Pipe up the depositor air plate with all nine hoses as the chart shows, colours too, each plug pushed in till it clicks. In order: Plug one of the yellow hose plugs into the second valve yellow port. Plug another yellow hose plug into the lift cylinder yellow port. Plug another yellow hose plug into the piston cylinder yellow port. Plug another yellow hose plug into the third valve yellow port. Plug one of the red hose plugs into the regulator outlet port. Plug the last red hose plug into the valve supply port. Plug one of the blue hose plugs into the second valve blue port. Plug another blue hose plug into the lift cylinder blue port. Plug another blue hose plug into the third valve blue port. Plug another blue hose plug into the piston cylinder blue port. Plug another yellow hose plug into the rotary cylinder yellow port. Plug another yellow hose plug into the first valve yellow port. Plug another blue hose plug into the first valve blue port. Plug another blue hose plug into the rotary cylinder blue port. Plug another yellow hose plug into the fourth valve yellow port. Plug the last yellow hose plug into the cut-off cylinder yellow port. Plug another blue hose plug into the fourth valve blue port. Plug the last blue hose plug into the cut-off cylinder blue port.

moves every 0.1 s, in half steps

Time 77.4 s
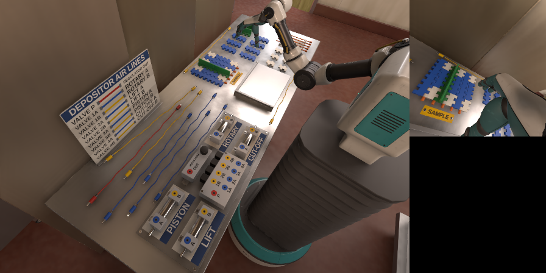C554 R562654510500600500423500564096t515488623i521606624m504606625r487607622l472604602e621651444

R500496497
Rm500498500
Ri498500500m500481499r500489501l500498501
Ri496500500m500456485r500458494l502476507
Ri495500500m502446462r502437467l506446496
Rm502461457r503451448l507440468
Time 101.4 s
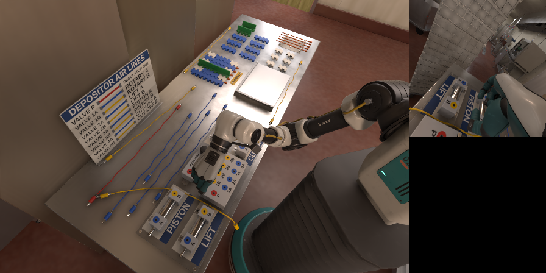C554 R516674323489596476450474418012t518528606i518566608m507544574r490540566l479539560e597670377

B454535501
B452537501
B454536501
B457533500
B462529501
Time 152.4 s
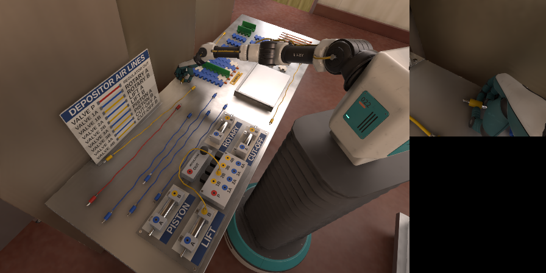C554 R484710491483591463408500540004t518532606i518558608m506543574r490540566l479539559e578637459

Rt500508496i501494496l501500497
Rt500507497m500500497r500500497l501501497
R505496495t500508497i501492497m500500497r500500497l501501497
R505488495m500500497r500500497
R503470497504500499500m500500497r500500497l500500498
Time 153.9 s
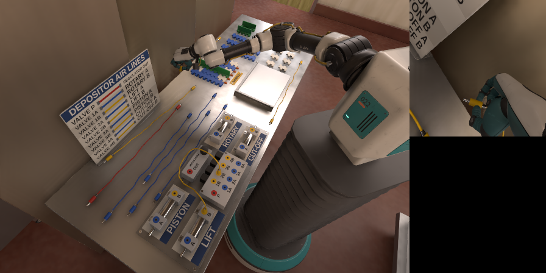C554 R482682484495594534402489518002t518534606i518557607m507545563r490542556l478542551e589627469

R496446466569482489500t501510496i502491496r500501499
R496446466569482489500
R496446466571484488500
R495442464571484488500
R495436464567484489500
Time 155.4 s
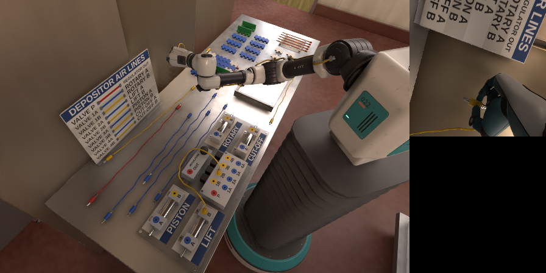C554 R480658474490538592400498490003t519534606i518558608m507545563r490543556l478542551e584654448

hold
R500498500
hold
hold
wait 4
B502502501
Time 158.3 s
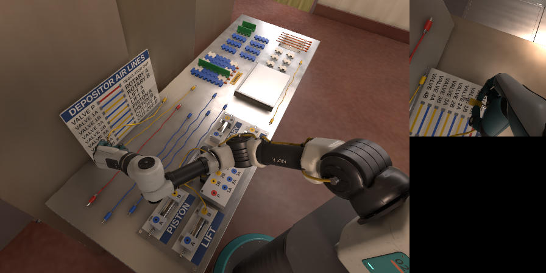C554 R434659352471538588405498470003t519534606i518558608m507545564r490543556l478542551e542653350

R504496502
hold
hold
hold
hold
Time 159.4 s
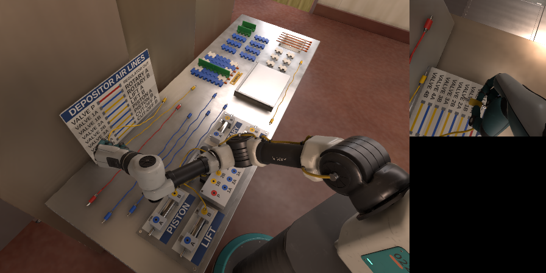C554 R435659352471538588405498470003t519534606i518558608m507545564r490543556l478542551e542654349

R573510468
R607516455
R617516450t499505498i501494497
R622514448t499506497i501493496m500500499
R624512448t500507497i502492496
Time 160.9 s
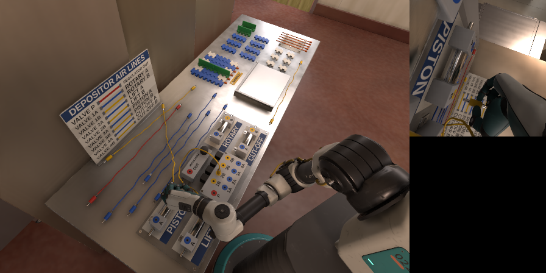C554 R486685331471538588405498470003t518534606i519557608m507545563r490543556l478542551e589672337

Rm500500501
hold
hold
hold
hold
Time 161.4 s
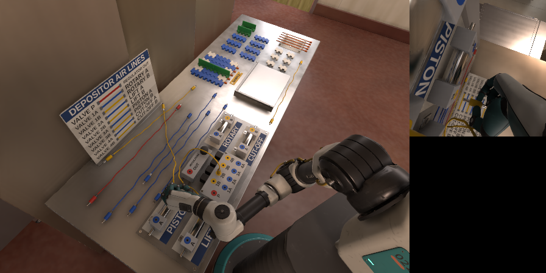C554 R486686331471538588405498470003t518534606i519558608m507545564r490543556l478542551e589672337

R498496498
hold
hold
hold
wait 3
R498504496498500506500
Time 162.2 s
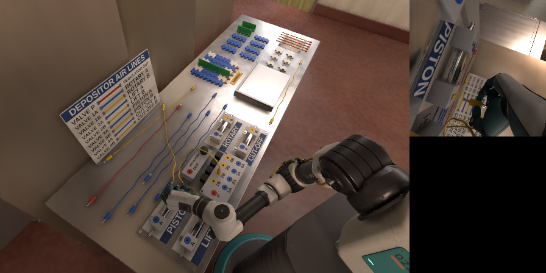C554 R485685331471538588405498470003t518534606i519558608m507545564r490543556l478542551e589672337

R498512494496500508500
R498518494496500508500
R500516496
R500514498
R500512498
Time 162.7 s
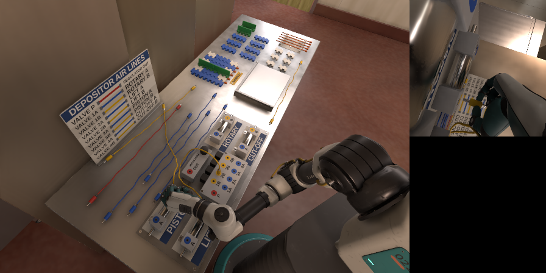C554 R485689331469539587405493470003t518534606i519558608m507545564r490543556l478542551e590672337

R500510498
R500508498
hold
hold
hold
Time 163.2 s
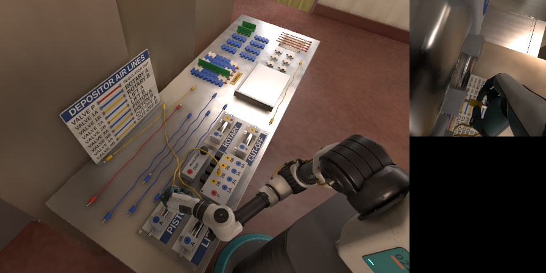C554 R485691331469539587405493470003t518534606i519558608m507545564r490543556l478542551e590672336

R500506498500500502500t502507497i501493497r500499501l500499501
R502514498500500504500t502512494i502488493m500499501
R506520500498500508500t503519490i503483489
R510522504496500508500t505522486i505480486
R506516508496500506500t505524484i505478484m500501499r500501499l501501499
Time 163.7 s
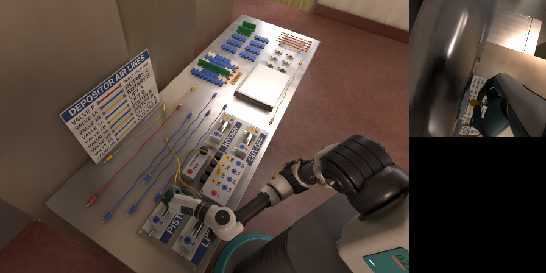C554 R486693331467538586405488470001t517535606i519557608m507544564r490542557l478541552e592671337

R500516508498502504500
R496516504t505523485
R496516496t504523485m500500499
R502516494
R506516494
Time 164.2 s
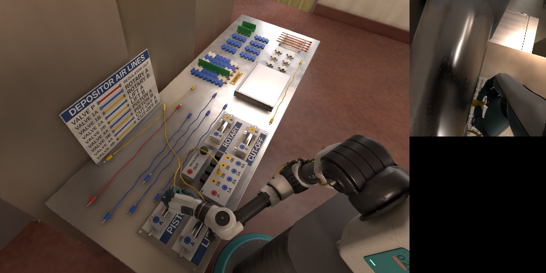C554 R485694331467538586406485470001t515536606i518557608m507545563r490543556l478542551e591671337

R510514500
R510516506
R506516506
R500516504
R502516502
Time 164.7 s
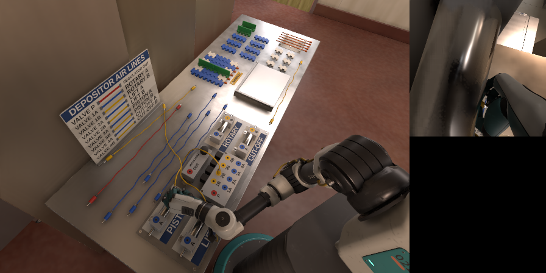C554 R486695331467539586406485471000t514536606i518558608m507545563r490543556l478542551e592671337

R502516500
R500508500502500494500
R498502498504500490500
R498500498
R498500498
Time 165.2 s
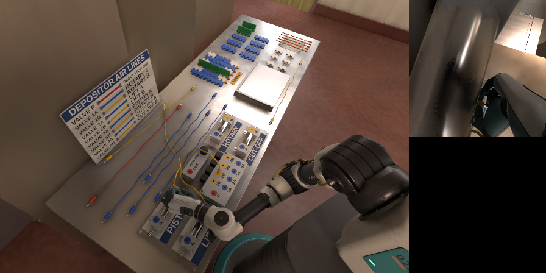C554 R485695331469539587405489471000t515536606i518558608m507545563r490543556l478542551e591672336

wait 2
R500498498
R500494498
hold
R500494496t505521486i505479485r500500499
Rt504517489i504482489m500500499r500501499l500500499
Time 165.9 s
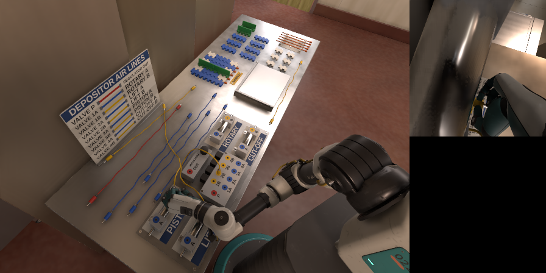C554 R485694331469539587405490470001t516536606i518557608m507545563r490543556l478542551e591672336

Rt503513492i503486492m500501498r500501498l499501499
Rm500500499l500500499
Rt502514491i503486491r499500500 E492500
R500496498m500500501r500500501l501499501 E470500
Rm500500501 E438500
E403500
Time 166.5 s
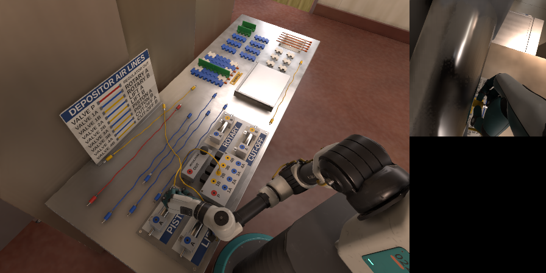C554 R485694331469538587405490470001t516535606i519557608m507545562r490544556l478542551e591672336

E377500
E362500
E365500
E383500
E414500
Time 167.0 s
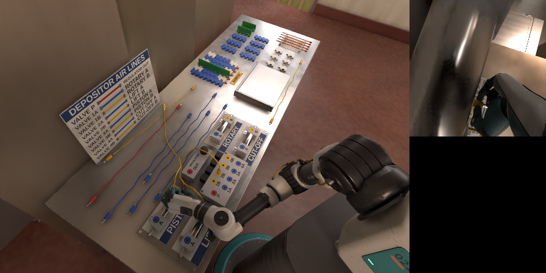C554 R485694331469538587405490470001t516535606i519557608m507545562r490544556l478542551e591672336

hold
hold
hold
hold
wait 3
E505500
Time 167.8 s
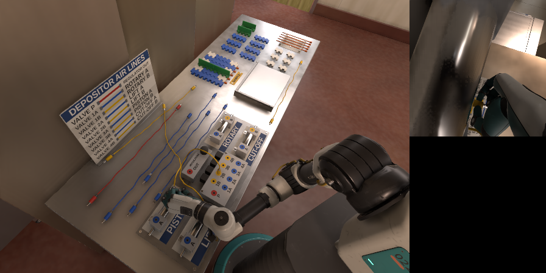C554 R485694331469538587405490470001t516535606i519557608m507545562r490544556l478542551e591672336

E525500
E557500
E592500
E618500
E630500
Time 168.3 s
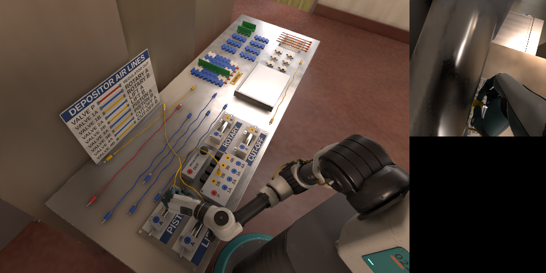C554 R485694331469538587405490470001t516535606i519557608m507545562r490544556l478542551e591672336

E625500
E603500
E569500
hold
Rt501515491
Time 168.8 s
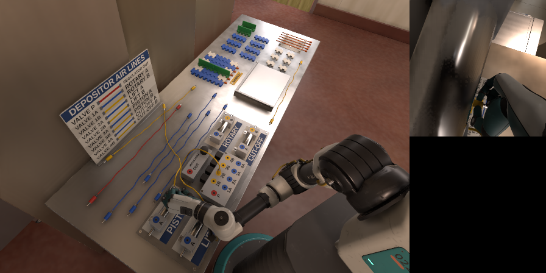C554 R485694331469538587405490470001t516535606i519557608m507545562r490544556l478542551e591672336

hold
hold
hold
hold
R499498496t501513492i502488493
R499500496t500505497i501494497
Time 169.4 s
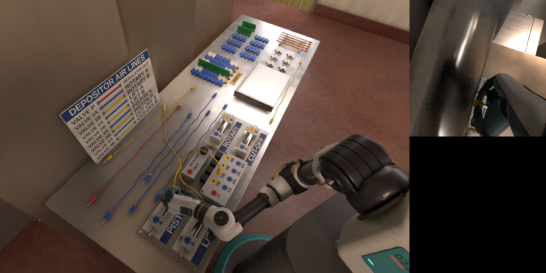C554 R485694331469538587405490470001t516535606i519557608m507545562r490544556l478542551e591672336

Rt500499500i500501500
R500500498t500497500i499503500
Rt500495500i499504499
R499496496t501493500i499507499m500499504r500498503l500499503
R506486481t501496500i499506500m500498507r500499503
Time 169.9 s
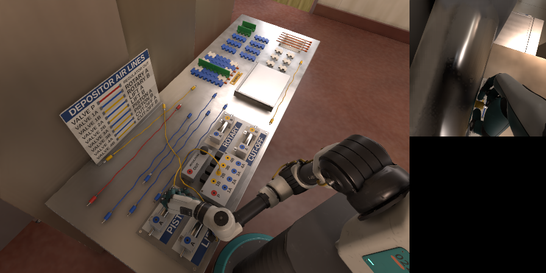C554 R485694331469539587405490470011t516528606i518564607m507544565r490542558l478541552e591672336

R511470464t502499500m500498507r500499505l501498506
R514436458m500500506r500499503l500499504
R511404462i500499500m500500505r500497504l500500503
R496380486i500499500r500498503l500500502
R478382513500502500500r500499503
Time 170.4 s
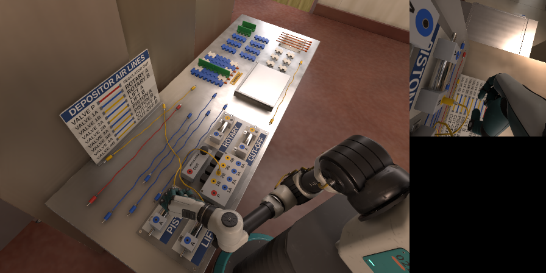C554 R487676324469539587405490470011t517528606i517565608m507543573r490540564l478540558e592674328

R450414547r500500502l501500501
R429454572r500500502l501500501
R413486590502500500500
R406496597
R412496593
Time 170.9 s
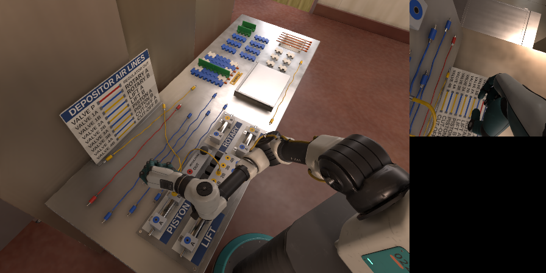C554 R469668343469538587405490471011t517528606i517565608m507543574r490540566l479539559e569660356

R420494581
R447494556
R473496526
hold
hold
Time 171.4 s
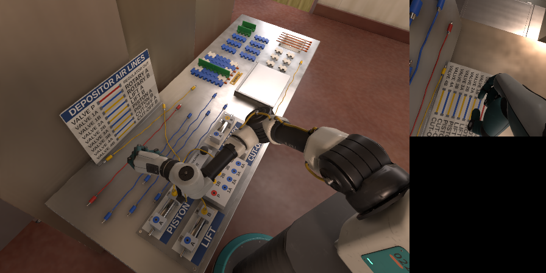C554 R460667353469538587405490471011t517528606i517565608m507543574r490540566l479539559e559644368

hold
hold
hold
R500500498
hold
R502498498
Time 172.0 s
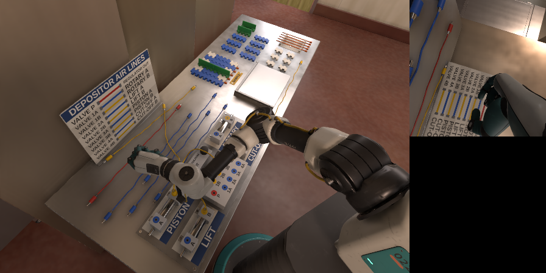C554 R460668353469538587405490471011t517528606i517565608m507543574r490540566l479539559e559644368

hold
hold
hold
B500499498
B499495487
B497488469
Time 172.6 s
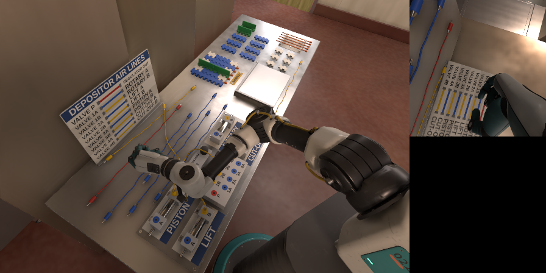C554 R461667355470538587405490472011t517528606i517565608m507543574r490540566l479539559e560644369

B494480452
B493475441
B492474437
B493476441
B494481452
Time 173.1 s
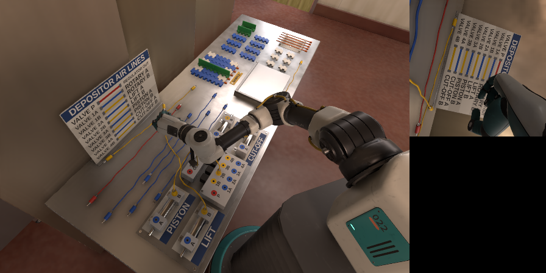C554 R478668395488539591401490491011t517528606i517565608m507543574r490540566l479539559e578644388

B496488469
hold
hold
hold
hold
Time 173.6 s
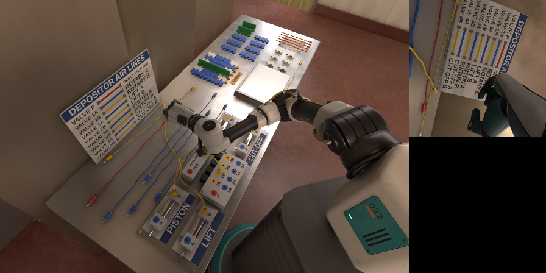C554 R485667403492538592401490496011t517528606i517565608m507543574r490540566l479539559e585644392

hold
hold
hold
hold
hold
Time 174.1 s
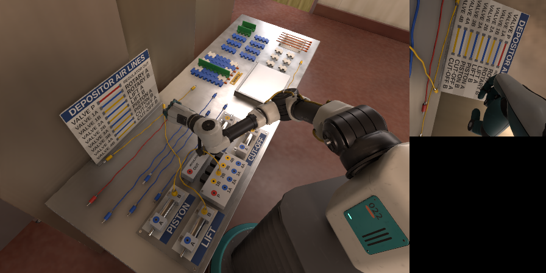C554 R485668404493538592401490496011t517528606i517565608m507543574r490540566l479539559e584644393

hold
hold
R482516529494496485500
R463534563486492471500
R451546590475488461500
